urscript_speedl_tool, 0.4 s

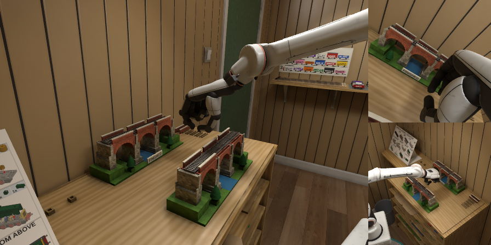R 47 272 736, -14 99 3, -82 -13 55, 0, tips 24 52 155, 25 83 157, 9 62 105, -14 57 94, -30 55 85. Base. Camera 417, 1 32 95, 100 -2 0

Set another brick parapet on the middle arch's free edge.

speedl(in_tool([-0.201, 0.153, 0.069, -0.03, -0.02, -0.02]), a=5)
rq_move(255)
set_thumb([0.000, 0.000, 0.000])
set_index([0.000, 0.000, 0.000])
set_middle([0.000, 0.000, 0.000])
set_ring([0.000, 0.000, 0.000])
set_little([0.000, 0.000, 0.000])
set_base([0.000, 0.000, 0.000])
